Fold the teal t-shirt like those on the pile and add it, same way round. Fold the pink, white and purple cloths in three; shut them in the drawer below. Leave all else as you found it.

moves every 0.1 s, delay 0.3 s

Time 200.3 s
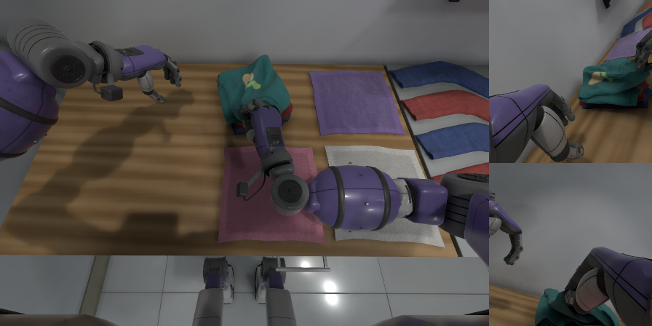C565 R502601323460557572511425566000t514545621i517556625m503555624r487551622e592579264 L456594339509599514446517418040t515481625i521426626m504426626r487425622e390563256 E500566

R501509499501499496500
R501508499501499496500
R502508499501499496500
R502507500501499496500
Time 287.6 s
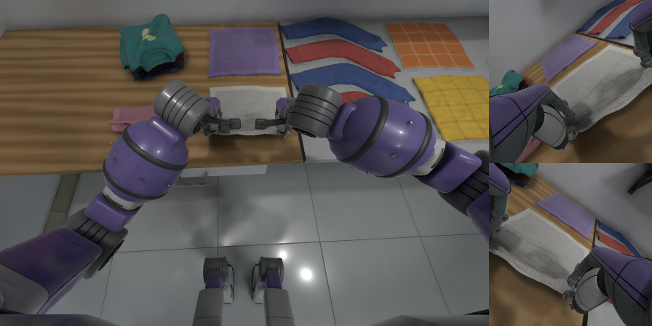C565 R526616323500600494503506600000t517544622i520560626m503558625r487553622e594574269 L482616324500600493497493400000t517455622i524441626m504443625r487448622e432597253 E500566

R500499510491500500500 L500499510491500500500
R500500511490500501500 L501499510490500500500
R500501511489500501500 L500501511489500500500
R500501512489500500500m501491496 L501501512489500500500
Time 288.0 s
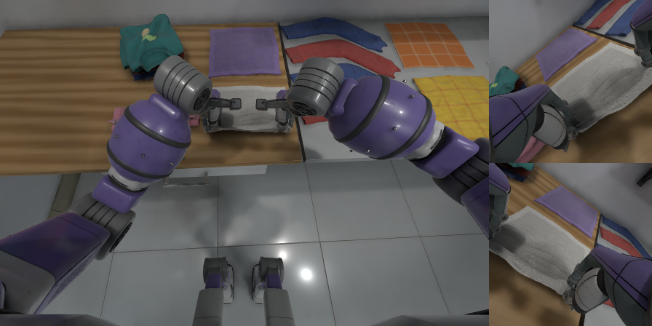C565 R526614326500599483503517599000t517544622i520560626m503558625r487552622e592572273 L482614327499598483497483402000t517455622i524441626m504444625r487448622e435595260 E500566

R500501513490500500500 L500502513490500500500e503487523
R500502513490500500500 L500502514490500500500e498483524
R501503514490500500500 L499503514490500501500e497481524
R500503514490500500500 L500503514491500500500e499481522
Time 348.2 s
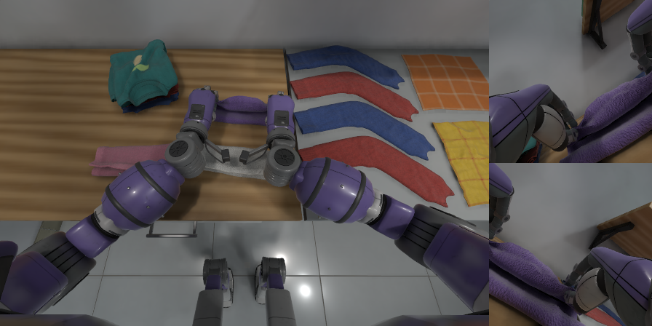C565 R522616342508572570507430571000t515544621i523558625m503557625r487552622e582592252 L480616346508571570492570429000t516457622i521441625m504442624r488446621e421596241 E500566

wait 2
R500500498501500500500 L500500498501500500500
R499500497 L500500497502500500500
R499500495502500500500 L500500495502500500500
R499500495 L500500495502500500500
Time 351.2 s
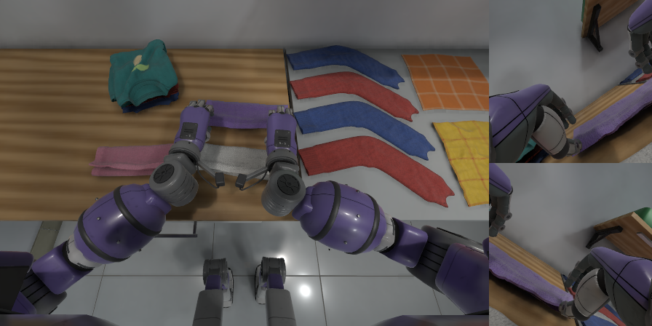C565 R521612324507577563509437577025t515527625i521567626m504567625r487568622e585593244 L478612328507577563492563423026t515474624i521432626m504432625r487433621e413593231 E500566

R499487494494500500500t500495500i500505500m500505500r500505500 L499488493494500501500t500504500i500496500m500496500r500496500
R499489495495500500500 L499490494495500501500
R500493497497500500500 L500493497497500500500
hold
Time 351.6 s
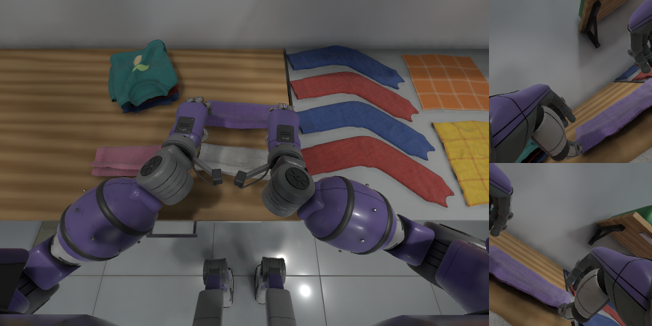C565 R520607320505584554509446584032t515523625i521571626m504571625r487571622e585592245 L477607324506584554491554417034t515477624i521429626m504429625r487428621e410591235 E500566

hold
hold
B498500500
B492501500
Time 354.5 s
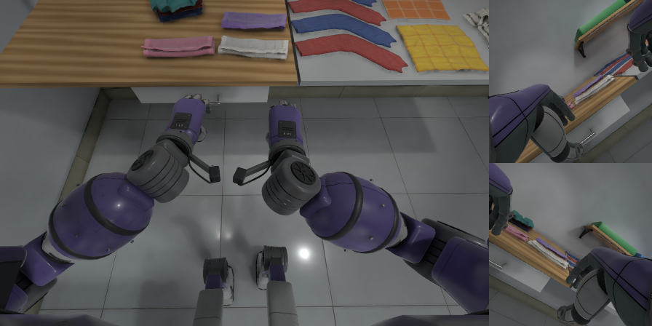C565 R520604318505586550509450586040t515520625i521574626m504574625r487575622e585593247 L477604323506586550491550414039t514480624i521426626m504426625r487425622e410590237 E500566

hold
hold
L498505506
L495510513500499500500i500501500m500501500
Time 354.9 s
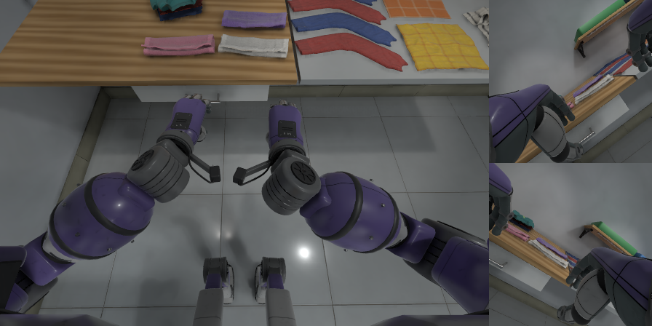C566 R520604318505587550509450586040t515520625i521574626m504574625r487575622e585593246 L477604323506587550491550414039t514480624i521426626m504426625r487425622e410590236 E500566

L493513518501498500500
L493515521t501499500r500501500
L492518523501498500500
L491519525501498500500i500501500
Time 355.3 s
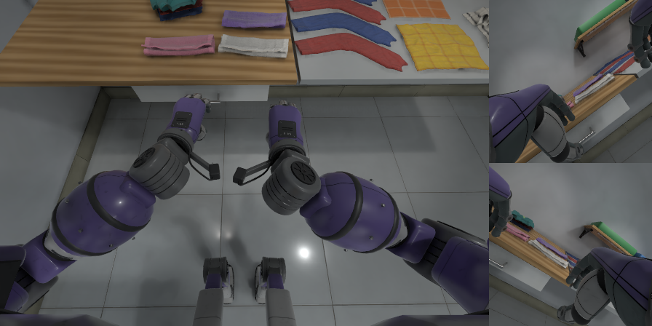C565 R520604318505587550509450586040t515520625i521574626m504574625r487575622e585593246 L476606325505587550491550414039t514480624i521426626m504426625r487425622e410590237 E500566

L491520526501498500500
L490521527501498500500r500501500e506501511
L490521528501498500500m500501500e507502512
L490521528501498500500i500501500e509503512
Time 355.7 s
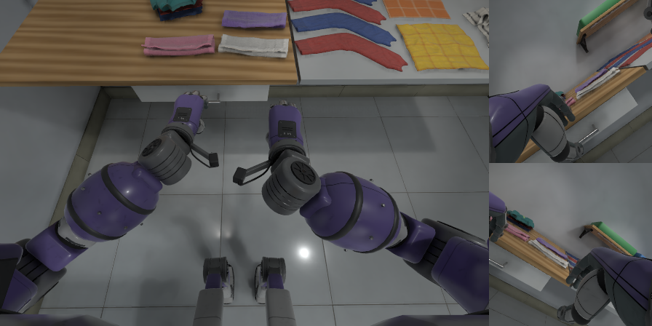C565 R520604318505587550509450586040t515520625i521574626m504574625r487575622e585593246 L473613335504586551493551414038t515479624i521427626m504427625r487426622e412591239 E500566

L490520527502497500500t500499500e511504511
L491519525t499500500
L492518523501498500500t500499500m500501500
L492517522t499500500r500501500
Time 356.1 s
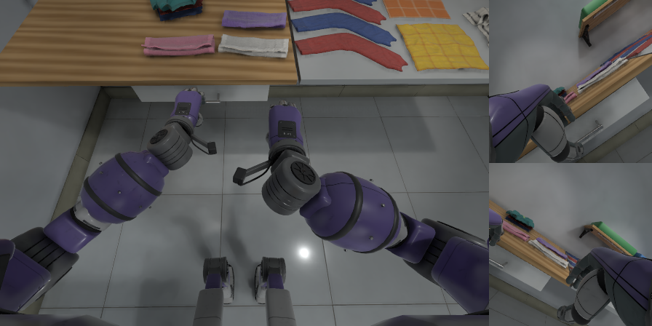C565 R520604318505587550509450586040t515520625i521574626m504574625r487575622e585593246 L469622346502585552496552415037t515479624i521428625m504427625r487427621e415592244 E500566

L493515519501498500500t500495500i500503500m500502500
L494511515t500499500i500501500m500501500
L497506508
L499502503i500499500
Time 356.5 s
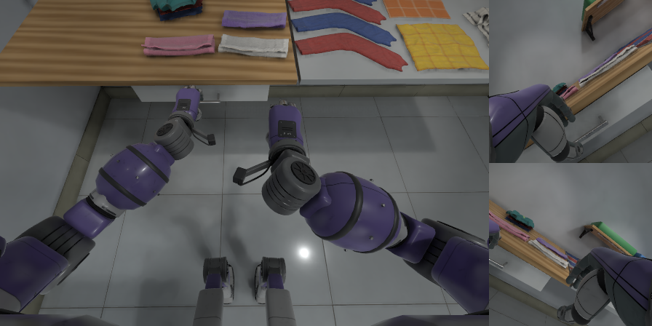C565 R520604318505587550509450586040t515520625i521574626m504574625r487575622e585593246 L465630357501584554498554416036t515479624i521428625m504428625r487427621e420593249 E500566

Li500499500
hold
L500500500t500499500r500501500
L500502502501500500500
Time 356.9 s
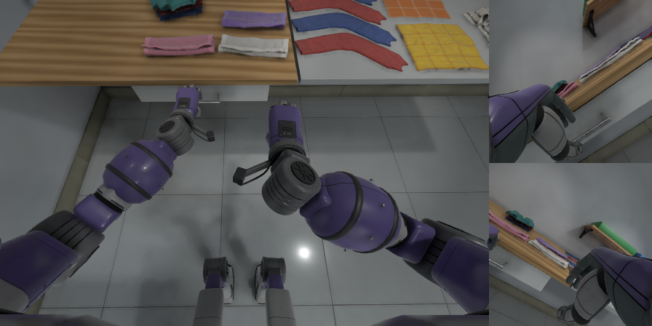C565 R520604318505587550509450586040t515520625i521574626m504574625r487575622e585593246 L464633361500584554499554416033t515478624i521429625m504429625r487428621e423594251 E500566

L500504505t501500500i500501500r500501500
L500505508502500500500t500499500m500501500
L500505509503500500500t501500500r500501500
L500506509503500500500t500495499i500503499
L500507510503500499500t500498500i500502500m500501500r500501500
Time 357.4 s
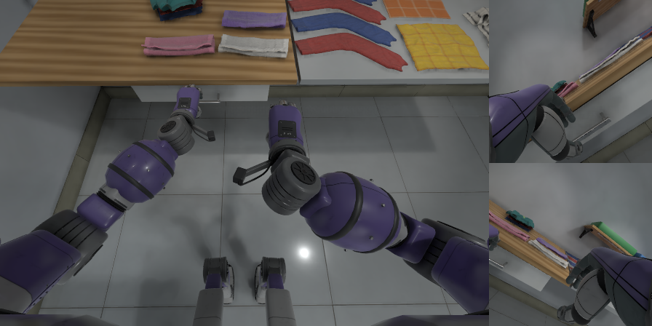C565 R520604318505587550509450586040t515520625i521574626m504574625r487575622e585593246 L464634362500583555499555417033t515477624i521429625m504429625r488429621e424594252 E500566

L500508511503500500500t500497500i500502500r500501500
L500509510503500500500t500501500m500501500r500501500
L500509509503500500500t500498500i500501500m500502500
L500510509t500501500i500499500m500501500
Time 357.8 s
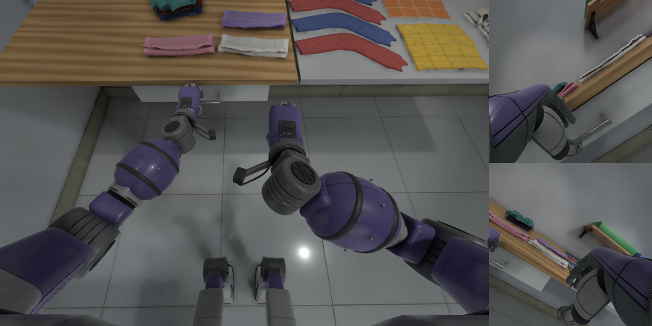C565 R520604318505587550509450586040t515520625i521574626m504574625r487575622e585593246 L464637367501581559499559419028t515474624i521432625m504430625r488430621e429596253 E500566

L500510509i500499500e512499509
L500510509e510498510
L500509508
L501510507
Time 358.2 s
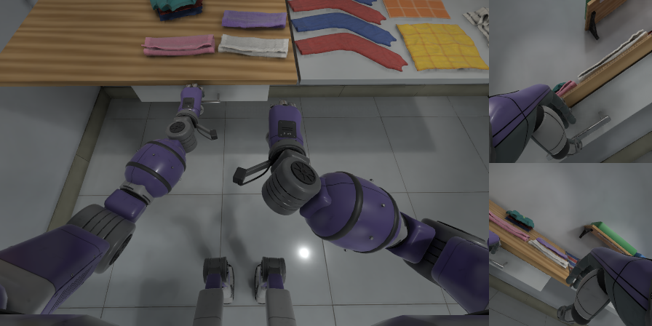C565 R520604318505587550509450586040t515520625i521574626m504574625r487575622e585593246 L464641371501579561499561421027t515474624i521432625m504432625r488431621e435597255 E500566

L500509507
L500509506e505497510
L500508505e500496510
L500506504e499495509
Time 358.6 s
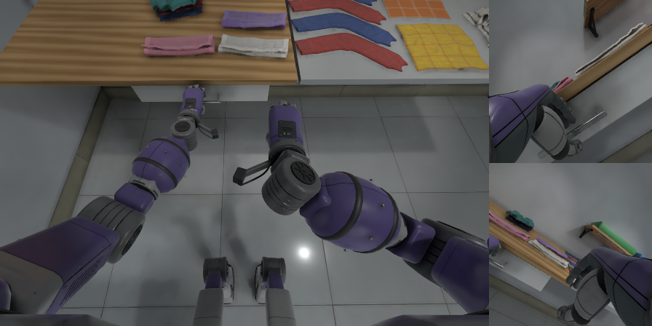C565 R520604318505587550509450586040t515520625i521574626m504574625r487575622e585593246 L464645374501579562499562421028t515475624i521431625m504432625r488431621e440596258 E500566

hold
L499502502m500499500
hold
Lm500498500
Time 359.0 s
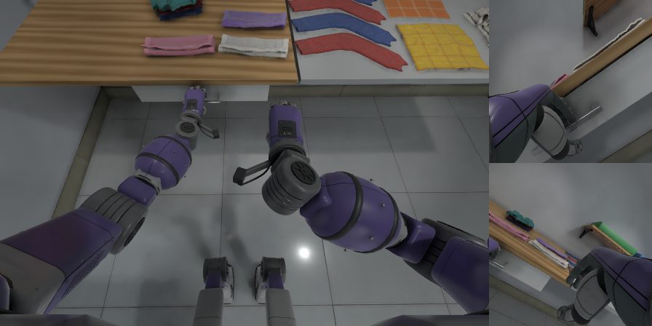C565 R520604318505586550509450586040t515520625i521574626m504574625r487575622e585593246 L464647376501579562499562421028t515475624i521431625m504433625r488431621e441595262 E500566

Lt500498500i500502500m500502500r500502500
L500500500t500496500i500505500m500504500r500505500
L500500499m500504500
Lt500497500i500505500m500505500r500505500
Lt500497500i500505500m500505500r500505500
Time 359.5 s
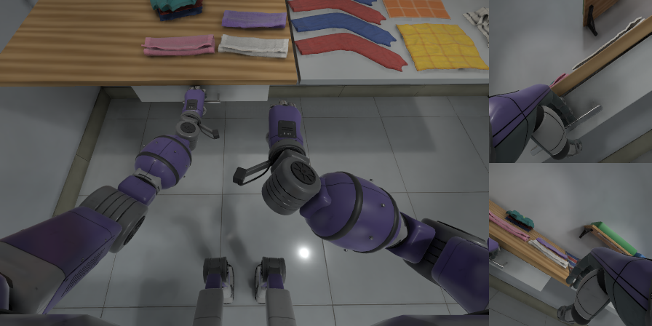C565 R520604318505587550509450586040t515520625i521574626m504574625r487575622e585593246 L464648376500579562499562421026t515474624i521433625m504434625r488432621e441595263 E500566

Lt500497500i500505500m500505500r500505500
Lt500497500i500505500m500505500r500505500
Lt499497500i500505500m500505500r500505500
Lt499496500i500505500m500505500r500505500
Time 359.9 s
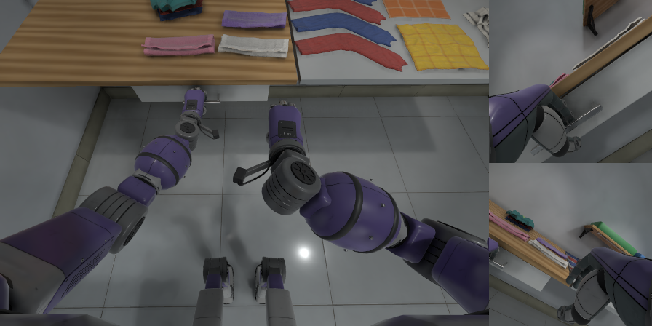C565 R520604318505587550509450586040t515520625i521574626m504574625r487575622e585593246 L464648376501579562499562421015t515470624i521439625m504440625r488439621e441595262 E500566

Lt500496500i500505500m500505500r500505500
Lt500496500i500505500m500504500r500505500
Lt500496500
Lt500496500i500501499
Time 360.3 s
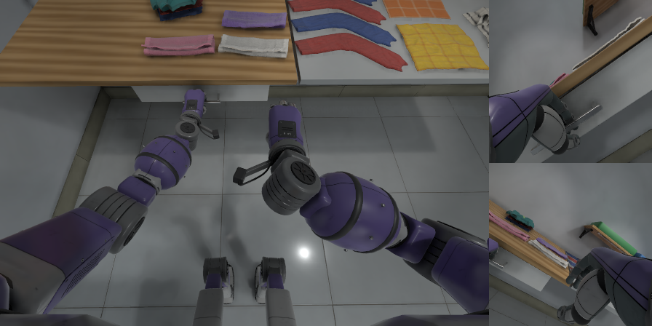C565 R520604318505587550509450586040t515520625i521574626m504574625r487575622e585593246 L464648376501579562499562421005t515466624i521445626m504446625r488445622e441595262 E500566

Lt500496500
Lt500499500i500502499
Lt501490496i499509497m500503498r500504500
Lt502480491i498516494m501506497
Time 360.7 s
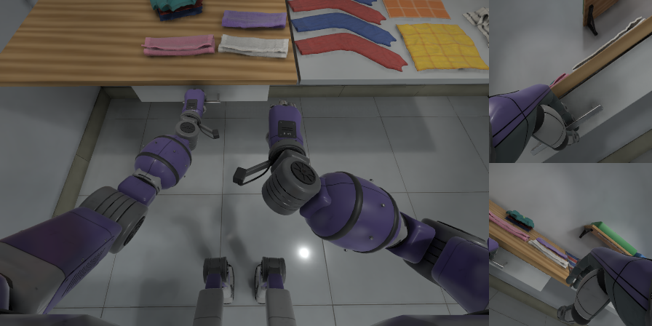C565 R520604318505587550509450586040t515520625i521574626m504574625r487575622e585593246 L464648376500579562499562421000t515461624i521447626m504449625r488449622e441595262 E500566

Lt504472486i498520491m501508496r501505497
Lt503474487r501506497
hold
L500498496t503476488r501504498
L500498492r501504498
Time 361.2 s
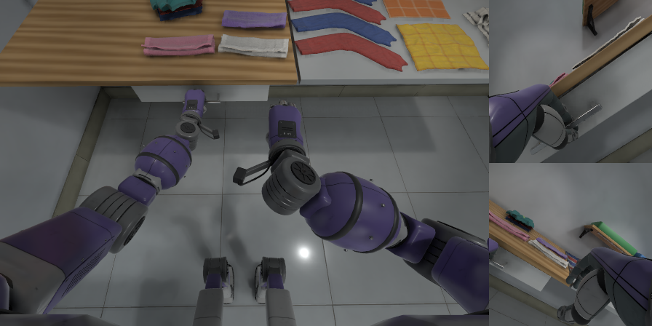C565 R520604318505587550509450586040t515520625i521574626m504574625r487575622e585593246 L464648376501579561499561421000t515457623i520448625m505453624r488451621e441595262 E500566

L500498488i498520491r501505498
L500498484
L500498483
L500498482r502507497
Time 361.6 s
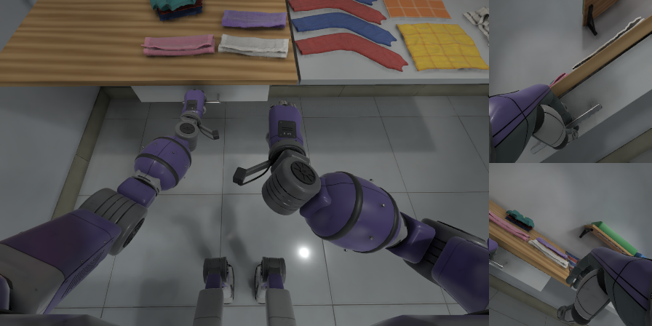C566 R520604318505587550509450586040t515520625i521574626m504574625r487575622e585592246 L464648374501579561499561421000t515457623i521448626m505453624r487451622e441595261 E500566

L500499481
L501499480
L501498479
L500498478
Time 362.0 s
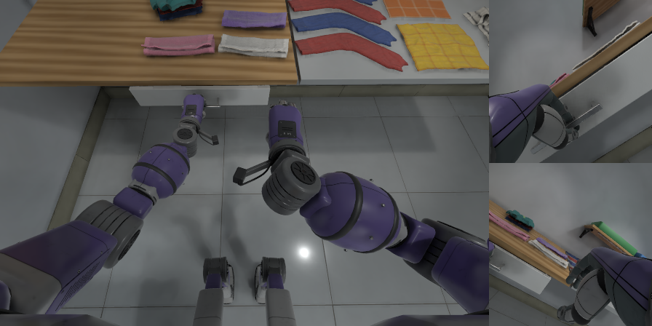C566 R520604318505587550509450586040t515520625i521574626m504574625r487575622e585592246 L464648369501579561499561421000t516457623i522447626m505453624r487451622e439597256 E500566

L500498478
L500498477
L500498476
L500498476
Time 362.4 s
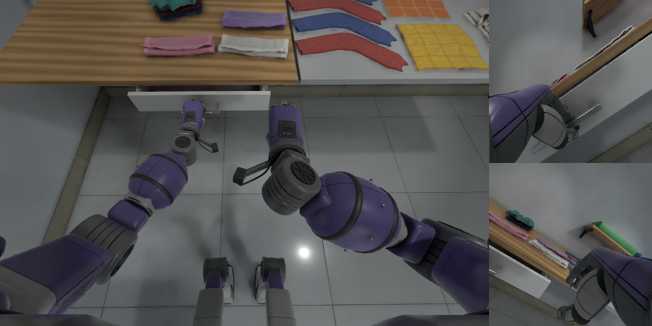C566 R520604318505587550509450586040t515520625i521574626m504574625r487575622e585592246 L464648363501579561499561421000t516457623i522447626m505453624r488451622e437599250 E500566

L501498476
L500498476e491501481
L500498475e490500480
L500498475t501477489r501507496e491500480
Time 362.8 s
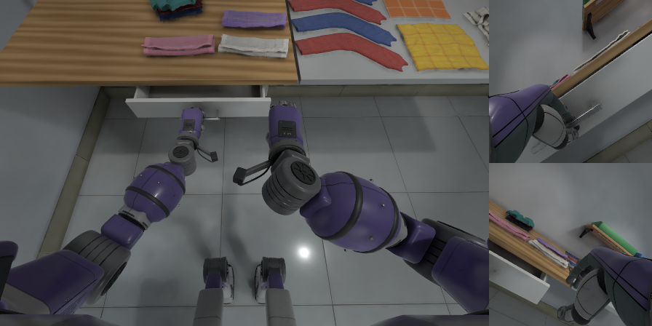C566 R520604318505587550509450586040t515520625i521574626m504574625r487575622e585592246 L464648355501579561499561421000t516457623i522447626m505453624r488451622e434600243 E500566

L500498476e493501480
L500498476e494500480
L500498476e494500480
L500498476e494499480
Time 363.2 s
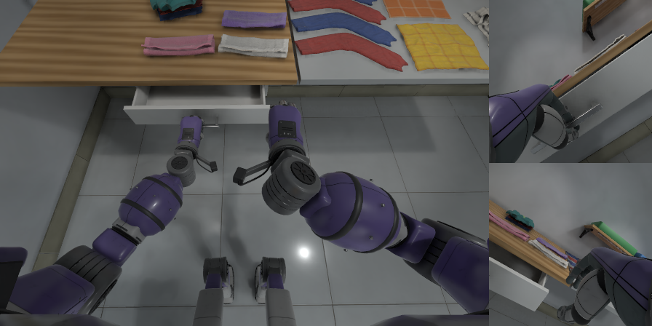C566 R520605318505587550509450586040t515520625i521574626m504574625r487575622e585592246 L464648347501579561499561421000t516457623i522447626m505453624r487452622e431600236 E500566

L500498477e494499481
L500498477e495498482
L500498478r502508496e495498483
L500498479
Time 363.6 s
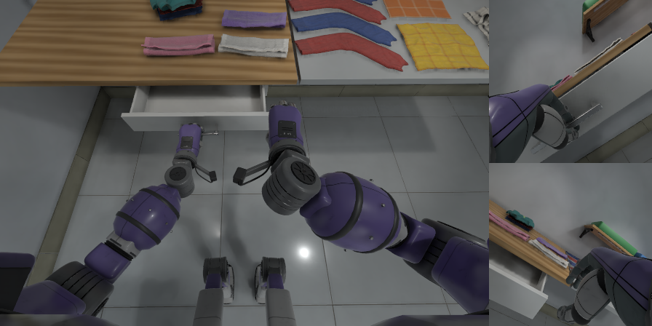C566 R520604318505587550509450586040t515520625i521574626m504574625r487575622e585593246 L464648340501579561499561421000t516457623i522447626m505453624r487452622e429600230 E500566

L500498480
L500498481
L500498481
L500498482
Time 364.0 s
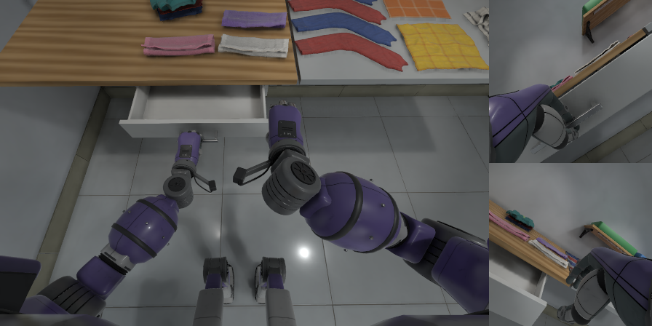C566 R520604318505587550509450586040t515520625i521574626m504574625r487575622e585592246 L464648334501579561499561421000t516457623i522447626m505453624r488452622e427599224 E500566

L500498484
L500498486
L500498489
hold
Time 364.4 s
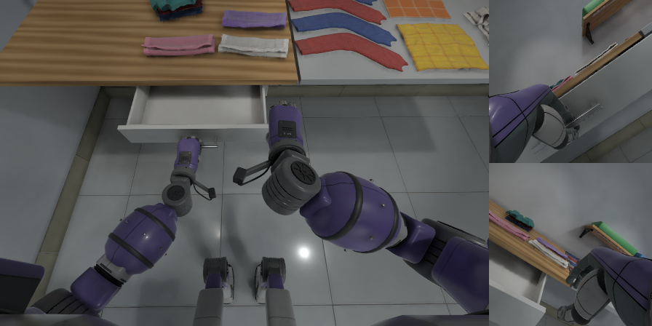C566 R520604318505587550509450586040t515520625i521574626m504574625r487575622e585593246 L464648328501579561499561421000t516457623i522447626m505453624r488452622e426599220 E500566

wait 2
L500498493t501478490i497521490r502508495
L500498492
L500498491
L499498491
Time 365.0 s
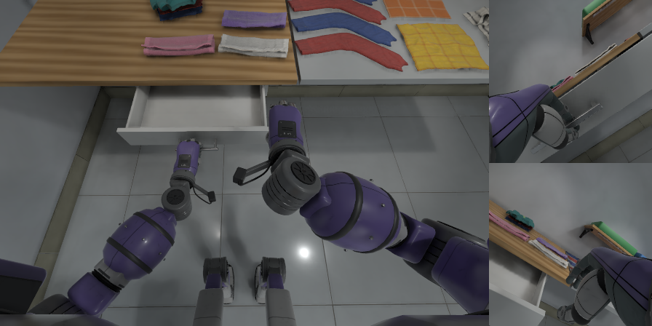C566 R520604318505587550509450586040t515520625i521574626m504574625r487575622e585593246 L464648327501579561499561421000t516457623i522448626m505453624r488452622e426598218 E500566

L499498492
hold
hold
L499498491
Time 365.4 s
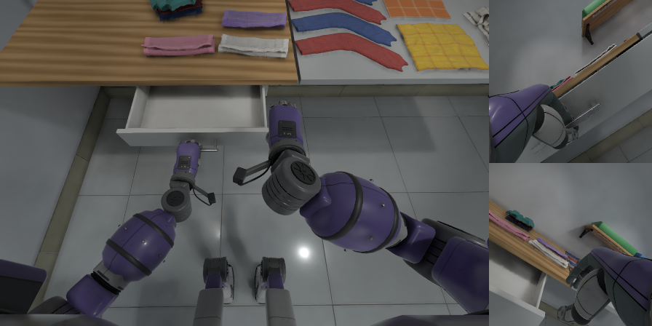C566 R520604318505587550509450586040t515520625i521574626m504574625r487575622e585592246 L464648325501579561499561421000t515457623i520448626m505453624r489452621e426598217 E500566

L499498488
L499498487
L499498488
L499498490
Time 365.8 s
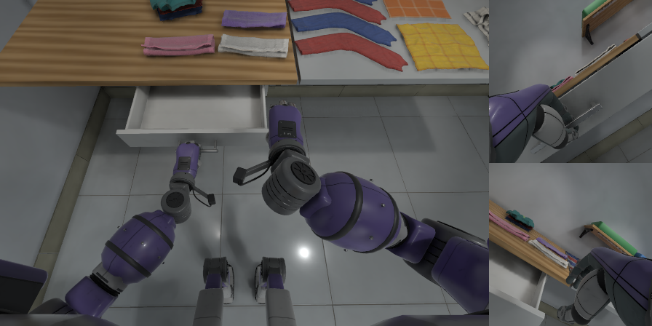C566 R520604318505587550509450586040t515520625i521574626m504574625r487575622e585592246 L464648324501579561499561421000t515457623i520448626m505453624r489452621e426598216 E500566

hold
hold
hold
L499498490
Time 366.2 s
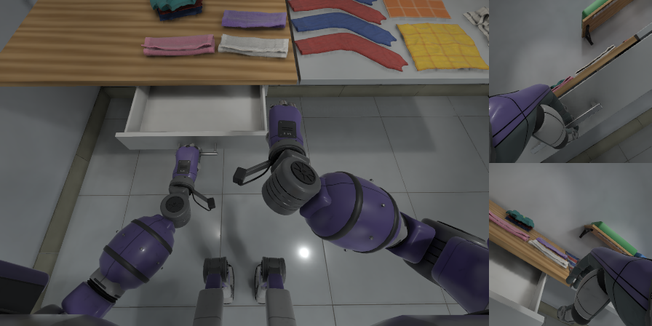C566 R520604318505587550509450586040t515520625i521574626m504574625r487575622e585592246 L464648322501579561499561421000t515457623i520448626m505453624r489452621e425598214 E500566

L499498486
L499498484t503475487i499520491r500503498
L499498484
L499498484
L499498483
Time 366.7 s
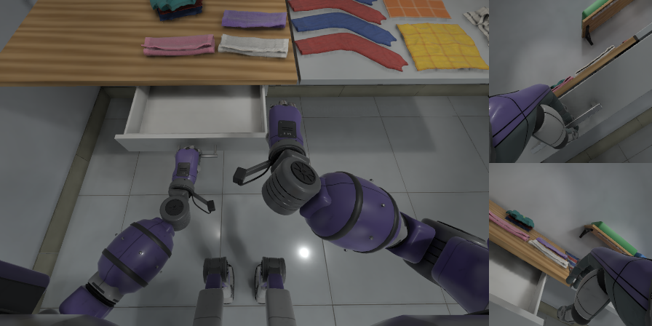C566 R520604318505587550509450586040t515520625i521574626m504574625r487575622e585592246 L464648320501579561499561421000t516457623i520448626m505453624r489452621e425597213 E500566

L499498483
L499498484
hold
L499498492
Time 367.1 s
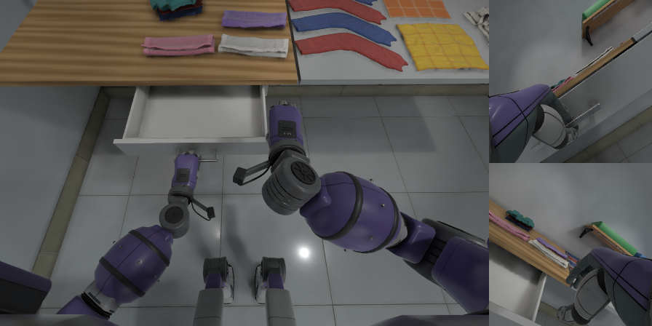C566 R520604318505587550509450586040t515520625i521574626m504574625r487575622e585592246 L464648315501579561499561421000t516456623i520447626m505453624r488451622e424596210 E500566

hold
hold
L499498491
L499498488
L499498486e494495492
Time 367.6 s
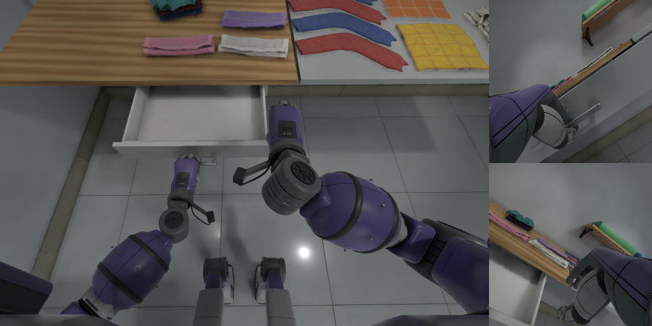C566 R520604318505587550509450586040t515520625i521574626m504574625r487575622e585592246 L464648313501579561499561421000t516456623i520447626m505453624r488451622e424595208 E500566

L499498486e494495493
L499498489
Lt502477488i499522490r501505497
hold
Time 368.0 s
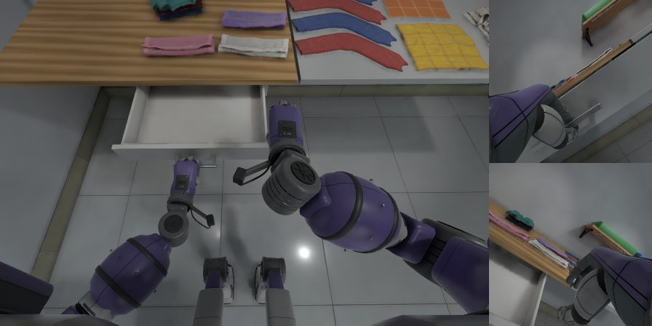C566 R520604318505587550509450586040t515520625i521574626m504574625r487575622e585593246 L464648311501579561499561421000t516456623i520447626m505453624r488450622e423595206 E500566

hold
L499498490
L499498487
L499498485t503476488i498521491r500503498
L499498486
hold
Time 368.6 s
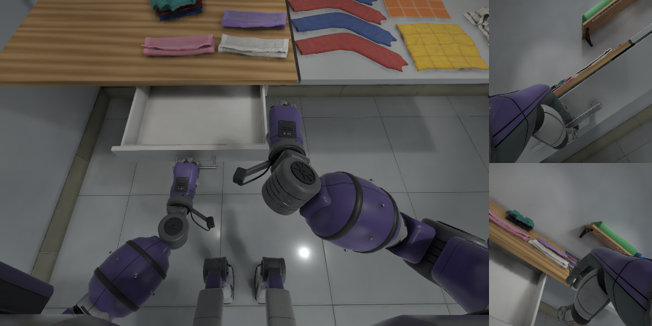C566 R520604318505587550509450586040t515520625i521574626m504574625r487575622e585592246 L464648310501579561499561421000t516456622i521447626m505453624r488451621e422594205 E500566

hold
hold
L500498491
L500498487i497523490
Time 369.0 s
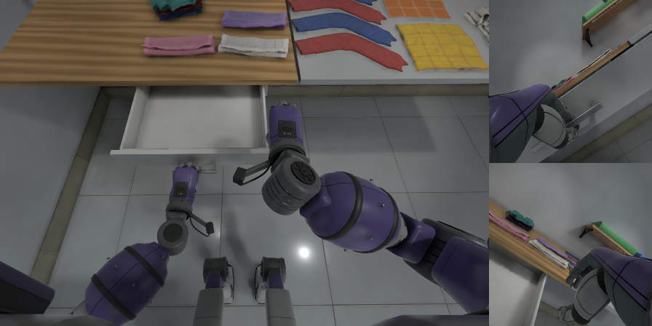C566 R520604318505587550509450586040t515520625i521574626m504574625r487575622e585592246 L464648306501579561499561421000t516456622i522446627m505453624r487450621e422593203 E500566

L500498485
L499498486
L499498489
hold
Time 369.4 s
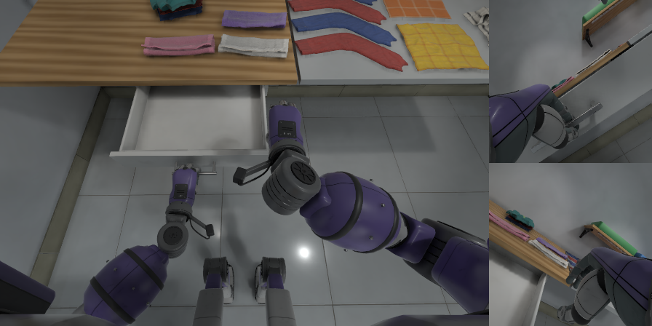C566 R520604318505587550509450586040t515520625i521574626m504574625r487575622e585592246 L464648305501579561500561421000t516456622i522445627m505453624r487450621e421593203 E500566

hold
hold
L499498491
L499498488
L499498486
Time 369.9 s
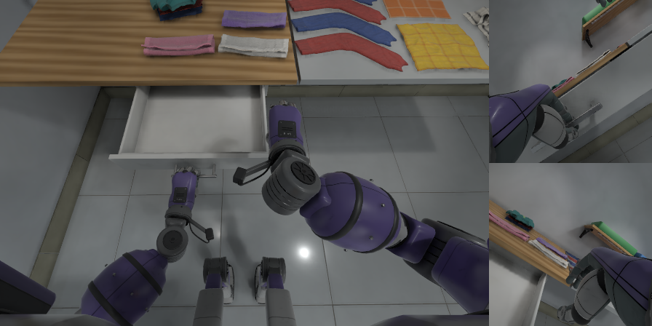C566 R520604318505587550509450586040t515520625i521574626m504574625r487575622e585592246 L464648303501579561499561421000t516456622i521445627m505453624r487450621e421592201 E500566

L499498486
L499498488
hold
hold
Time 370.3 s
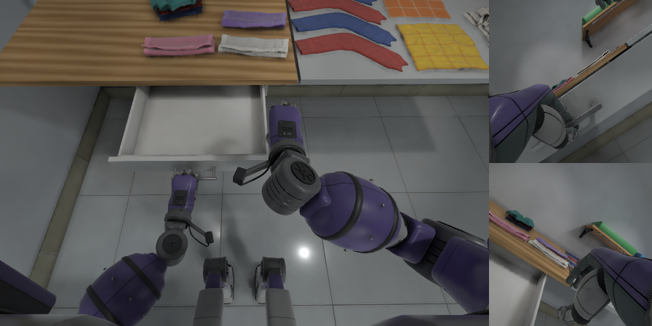C566 R520604318505587550509450586040t515520625i521574626m504574625r487575622e585592246 L464648300501579561499561421000t516456622i521445627m505453624r487450621e420591200 E500566

hold
L499498491
L499498488
L499498486
L499498486
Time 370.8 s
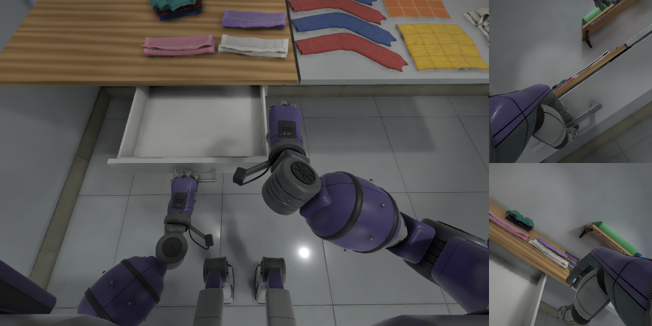C566 R520604318505587550509450586040t515520625i521574626m504574625r487575622e585592246 L464648299501579561499561421000t516456622i521445627m505453624r487450621e420591199 E500566

hold
L499498492
hold
hold
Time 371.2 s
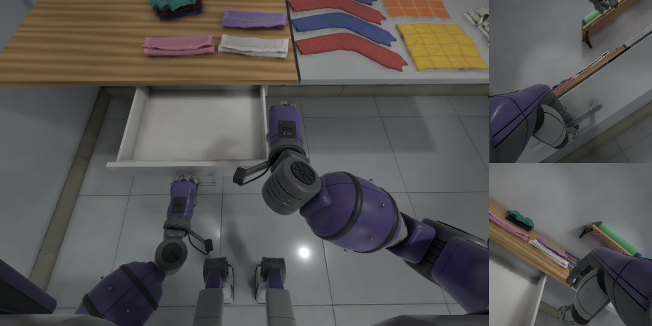C566 R520604318505587550509450586040t515520625i521574626m504574625r487575622e585593246 L464648296501579561499561421000t516456622i521445627m505453624r487450621e419590197 E500566

L499498491
L499498487
L499498485
L499498486
L499498489
hold
